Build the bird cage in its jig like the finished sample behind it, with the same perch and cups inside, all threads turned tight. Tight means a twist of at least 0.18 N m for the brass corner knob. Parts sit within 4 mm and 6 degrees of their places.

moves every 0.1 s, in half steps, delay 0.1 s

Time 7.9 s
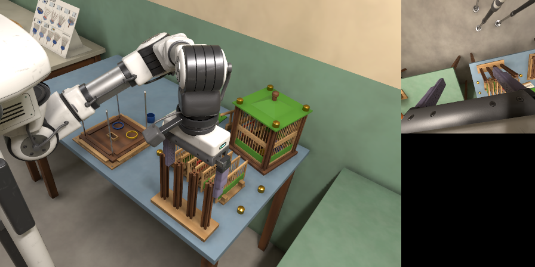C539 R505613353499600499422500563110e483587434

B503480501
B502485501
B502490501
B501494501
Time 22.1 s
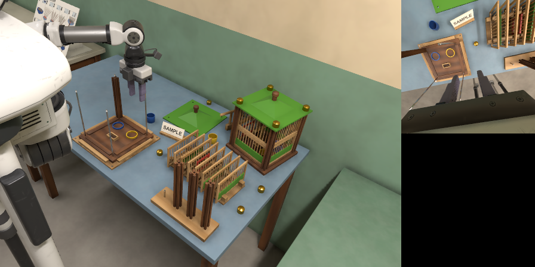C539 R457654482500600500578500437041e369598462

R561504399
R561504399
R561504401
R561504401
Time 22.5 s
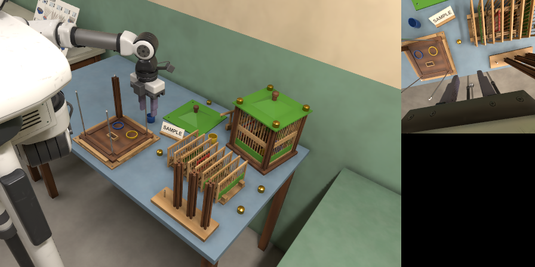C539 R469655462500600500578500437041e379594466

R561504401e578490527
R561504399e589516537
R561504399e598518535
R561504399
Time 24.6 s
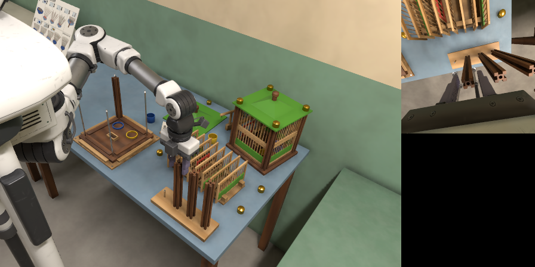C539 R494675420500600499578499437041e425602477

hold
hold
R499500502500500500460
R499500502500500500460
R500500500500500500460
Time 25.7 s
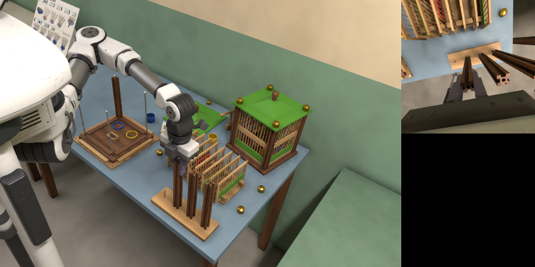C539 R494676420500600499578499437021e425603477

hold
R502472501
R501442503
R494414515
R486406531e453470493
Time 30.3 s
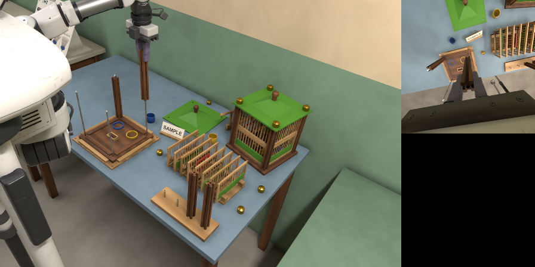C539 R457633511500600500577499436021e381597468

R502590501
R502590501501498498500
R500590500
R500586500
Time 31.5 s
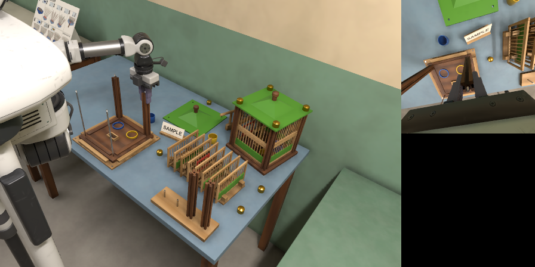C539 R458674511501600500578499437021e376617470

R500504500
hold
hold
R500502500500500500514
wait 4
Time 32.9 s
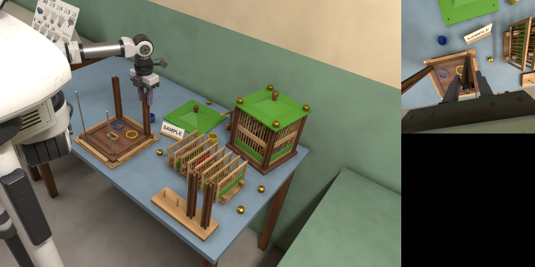C539 R458672511501600500578499437035e376615470

R507404486500500500506
R522416459
R535444430e509474499
R545474408
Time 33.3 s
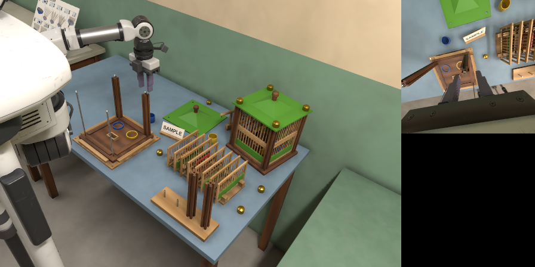C539 R460655506501600500578499437037e378606469

R548494400
R549504397
R549506397
R549506397
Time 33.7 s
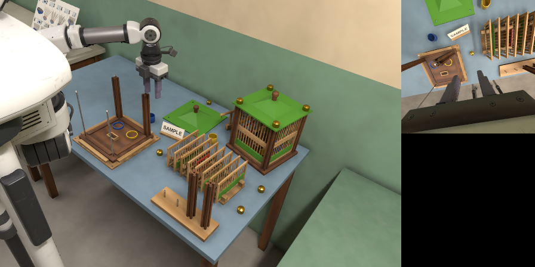C539 R470653486501600501578499437041e381604470

R550506399
R549504399
R549504399
R549504397
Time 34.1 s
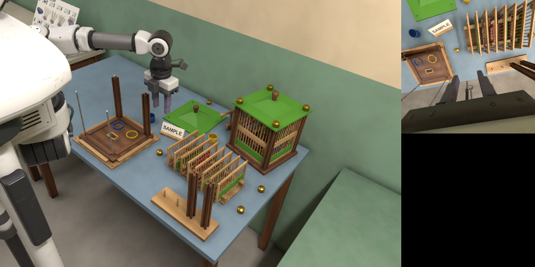C539 R479654466501600500578500437041e390601473

R551506397e573490517
R551506397
R550506399
R549504399
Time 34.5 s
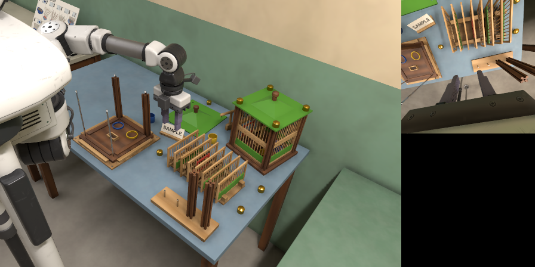C539 R489655445501600500578500437041e406598476

R549504399
R549506399497500501500
R548508400
R544512410
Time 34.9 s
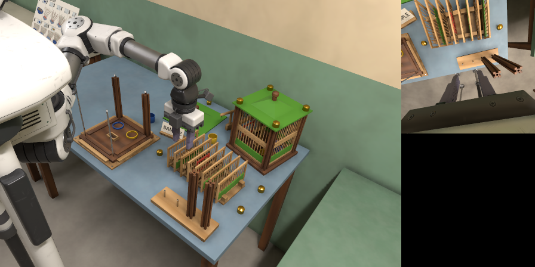C539 R499656425500600499578500437041e426594475

R537518424
R526524448
R515526471
R506518489
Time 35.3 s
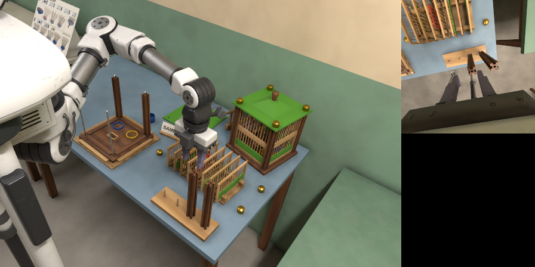C539 R506660411500600499578500437041e439593472

hold
hold
hold
R500520500
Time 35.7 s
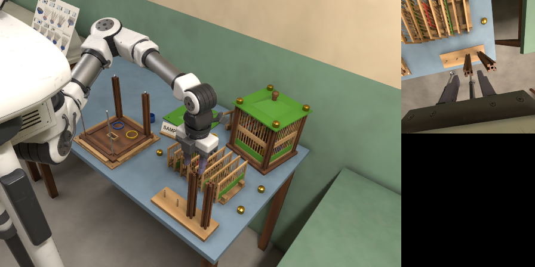C539 R506662410500600499578499437041e440594472

R500540500e506524507
R498556499
R500556500501500498500
R500546500
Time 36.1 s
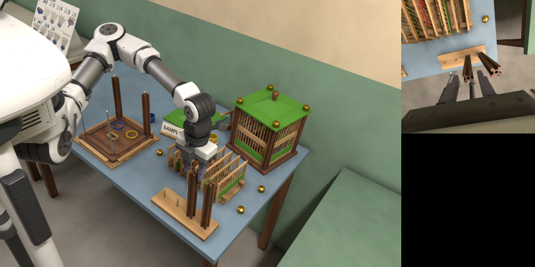C539 R506671410500600499578499437041e441598473

R500532500
R500518500
hold
hold
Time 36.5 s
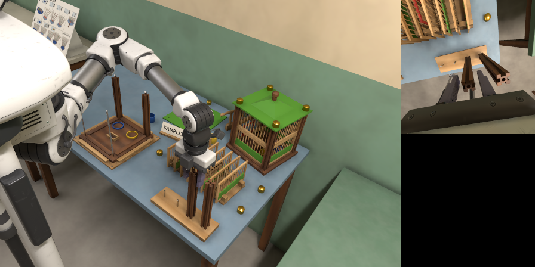C539 R506676410501600499578499437041e442600473

R500498500500500500460
R500498500500500500460
R500500500500500500460
hold
R500500500500500500460
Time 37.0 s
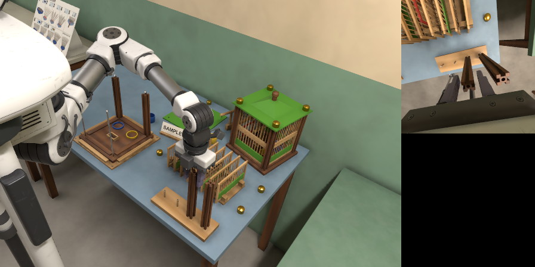C539 R506676410501600499578499437025e442600473

hold
hold
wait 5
R500472500
R500442500
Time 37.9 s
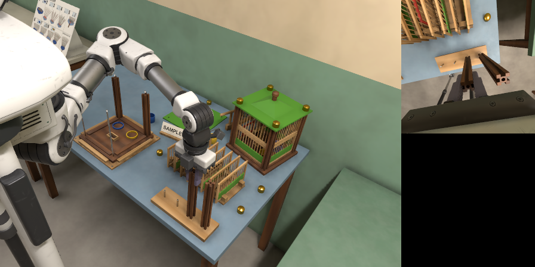C539 R506676410500600499578499437021e442600473

R499408502500498500500
R497392503500496500500e477462493
R490382509500490500500e477484500
R479384516499484502500e469488503
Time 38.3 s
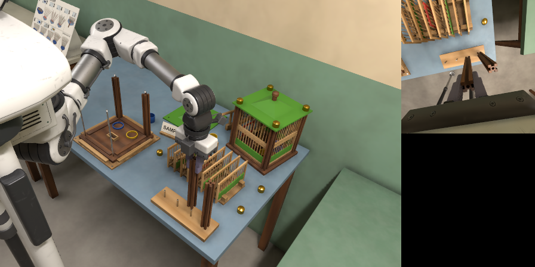C539 R505657411501600499579499438021e437593472

R468390529499476502500e451474501
R457396535500470500500e433460496
R445406545500466500500e419464495
R437416553499464502500e408472495
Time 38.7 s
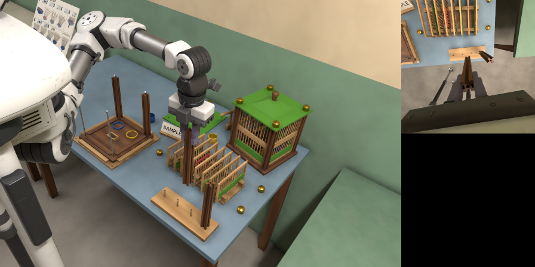C539 R499635416501600499588499453021e425587472

R428430561499464502500e400484495
R422438565501464503500e394490492
R417450569502464501500e389500488
R414460575500464500500e381498477
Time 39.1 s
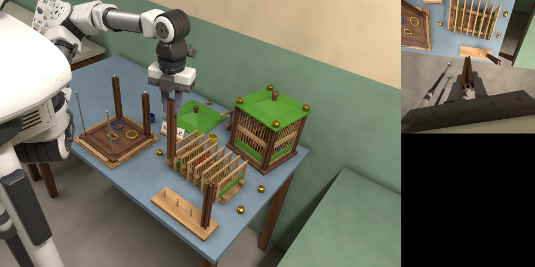C539 R484621429501600499597499476021e404585470

R412470576499464502500e379502470
R409476577499464502500
R410484575502464501500
R409488577502464501500
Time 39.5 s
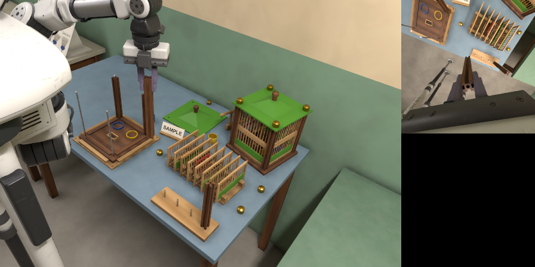C539 R467615444501600499600499501021e381587464

R409490577501464503500e404508449
R409490577499464502500e405486428
R409490577499464502500e416486428
R410488575500464500500e429498437
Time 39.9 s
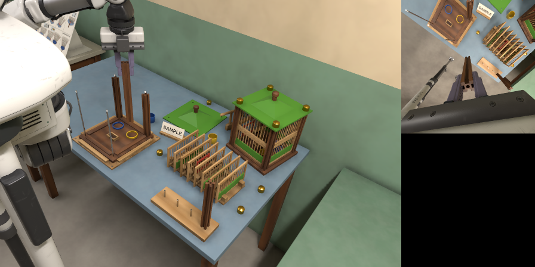C539 R449613459500600499597500526021e362587452

R409490577500464500500e441490435
R409490577502464501500e451486437
R409490577502464501500
R409488577502464501500
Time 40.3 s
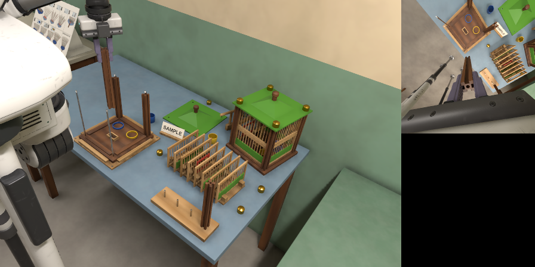C539 R430611474501600499587500549021e352586440

R409490579500464500500
R409490577499466502500
R409490577501468503500
R412490576502472501500
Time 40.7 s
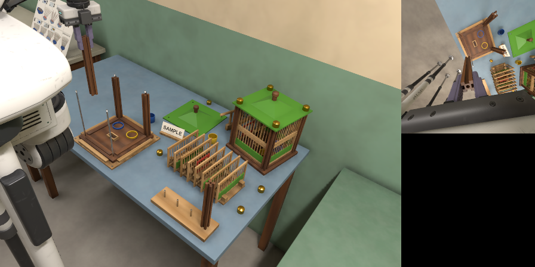C539 R412609490501600499573500568021e349586436

R418498570502480501500
R428508561500488500500e499498497
R452518544
R473522526502498501500e498494493
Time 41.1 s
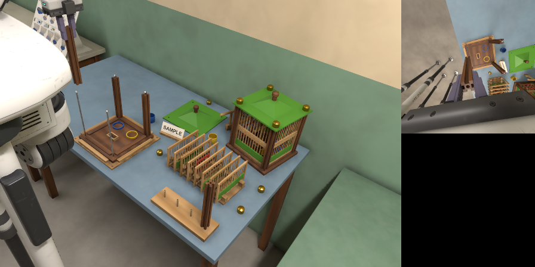C539 R396609503501600499564500577021e348586436

R491518512e498496493
hold
R502500501500500500500
hold
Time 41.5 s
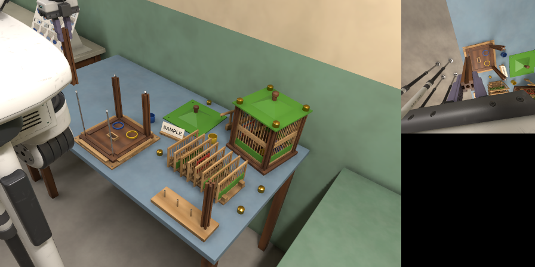C539 R394612505501600500563500578021e348586435

hold
R501516498
R502530501
R500534500
R500526500
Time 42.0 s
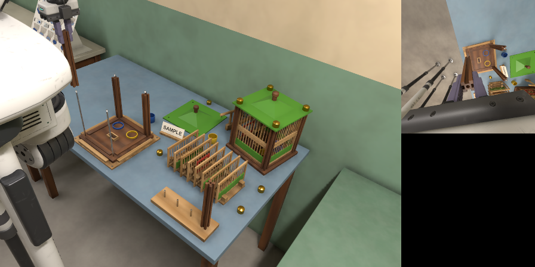C539 R394616505501600500563500578021e347588435

R500520500
R500514500
R500512500
R500510500
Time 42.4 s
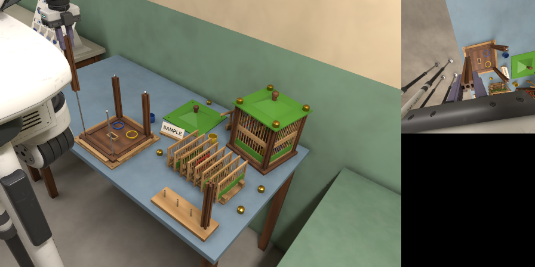C539 R394619505501600500563500578021e346590434

hold
R500502500
hold
hold
R500524500
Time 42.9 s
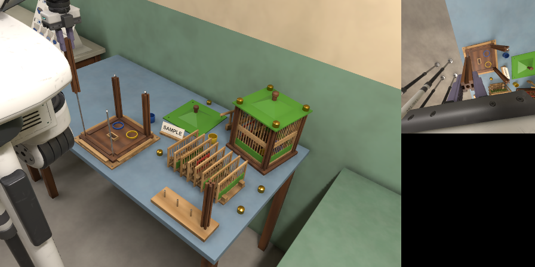C539 R394621505501600500563500578021e345590434

R500550500
R498574499
R500582500
R500588500
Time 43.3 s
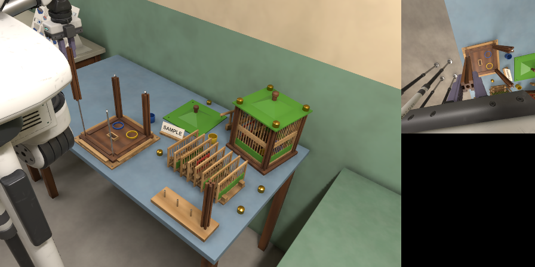C539 R394633505501600500563500578021e343596434

R500588500
R498588499
R498588499501500503500
R500588500
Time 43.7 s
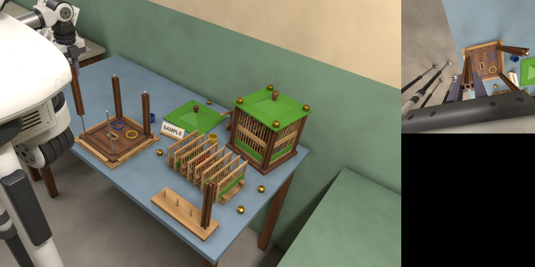C539 R394651505500600500563500578021e340604434

R500584500e492546504
R500578500
R500568500
R500556500
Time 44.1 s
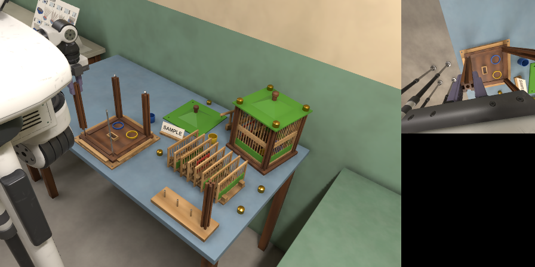C539 R394667505499600500563500578021e339612434

R500544500
R500530500
R500520500
R500510500
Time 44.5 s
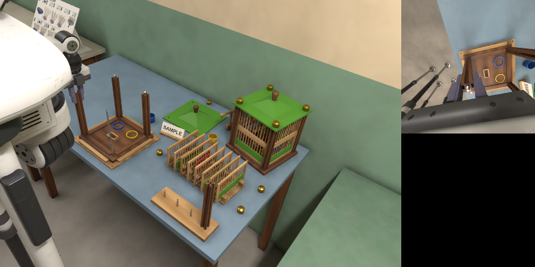C539 R394674505499600500563500578021e338616434

hold
hold
R500500500500500500514
hold
hold
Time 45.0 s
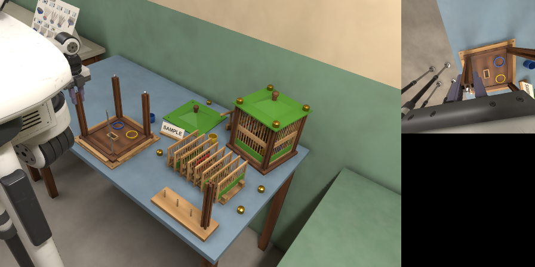C539 R394674505499600500563500578028e338616434

hold
hold
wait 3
R498474499
R500444500
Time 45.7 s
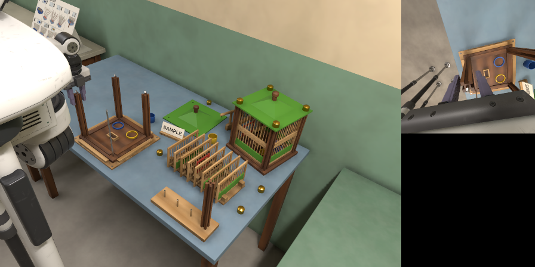C539 R394673505499600500563500578035e338615434

R504412495500502500500
R515402489500506500506
R540416468500518500500
R565446445500530500500
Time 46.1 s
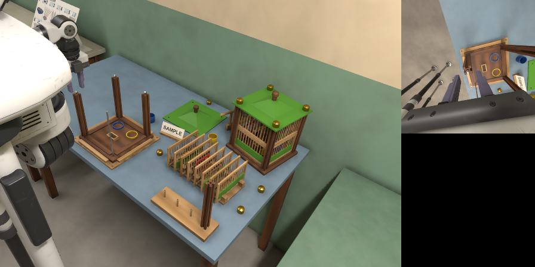C539 R397655503500600501567500574035e339606433

R584478429497546501500e505492508
R587494426497558501500e508506518
R590504425498568499500
R589506427500572500500
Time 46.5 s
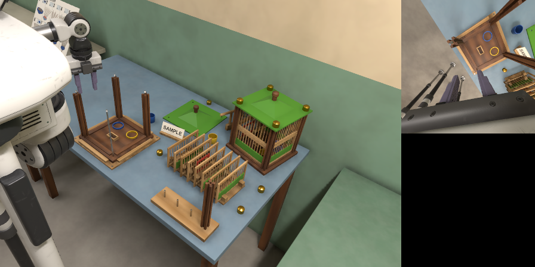C539 R414653488499600501589501545041e341606436

R589504427500572500500
R589504427498572499500
R587504426498572499500
R587504426498572499500
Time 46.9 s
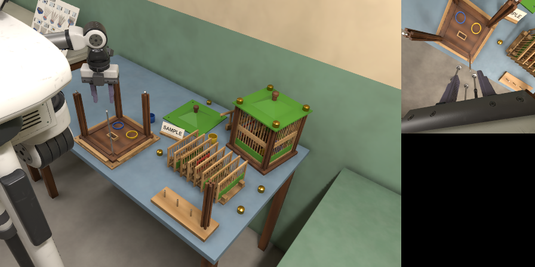C539 R432653473499600501600501496041e347606445

R589504427500572500500
R589504427498572499500e566510569
R589504427498572499500
R587504426498572499500
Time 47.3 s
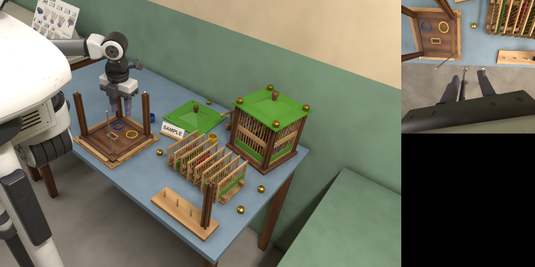C539 R450654458500600501586501448041e360607458

R587502426500572500500
R587504426500572500500
R589504427498570499500
R589504428498570499500
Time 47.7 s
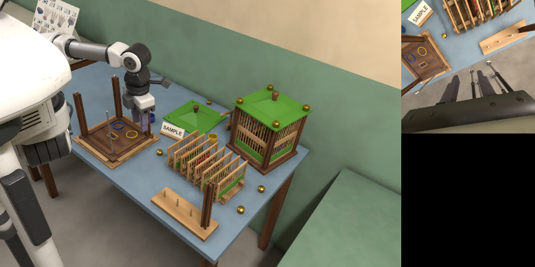C539 R467655444500600501550501414041e381605471

R589502427498572499500
R589504427500572500500e641504534
R587504426500572500500
R587504426498572499500
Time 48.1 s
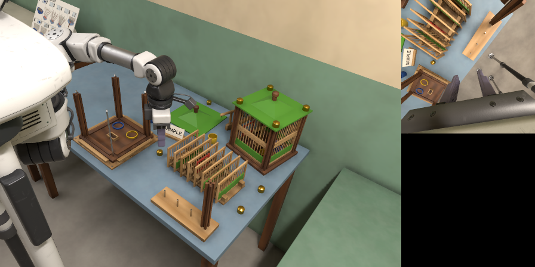C539 R485656429500600501503501400041e409605478

R589502427498572499500
R589504427498570499500
R590504425500564500500
R587506426500556500500
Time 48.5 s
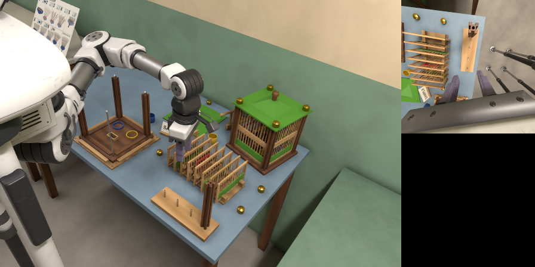C539 R502656414500600500456500410041e437606476

R581510432500542500500
R569516442498528499500e592514466
R549524461
R527528478498504499500
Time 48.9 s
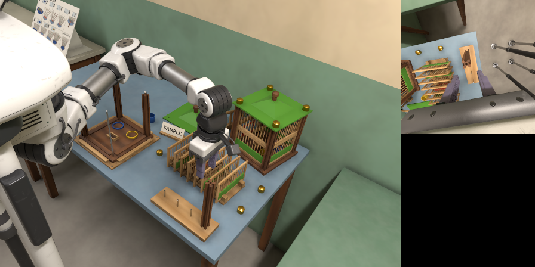C539 R516659402499600500437499422041e456608469

R511520493
hold
R500500500501500498500
hold
